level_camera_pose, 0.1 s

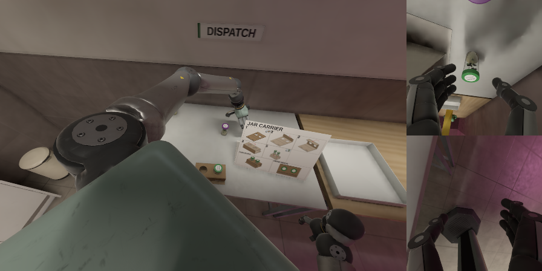R 447 691 -21, 18 97 -17, 29 -22 -93, 101, tips 0 -60 145, 23 58 147, 0 58 147, -23 58 147. L 277 684 603, 44 90 0, -2 1 100, 69, tips 0 44 144, 23 -42 146, 0 -43 147, -23 -43 147. Base. Head 45 54. Camera 816, 0 82 58, 100 0 0
R612673245518597483529478407101t500500500i500500500m500500500r500500500 L569671401544590500498501600069t500500500i500500500m500500500r500500500 B500500500 E500500

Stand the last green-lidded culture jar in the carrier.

L572671399543590502498499600069
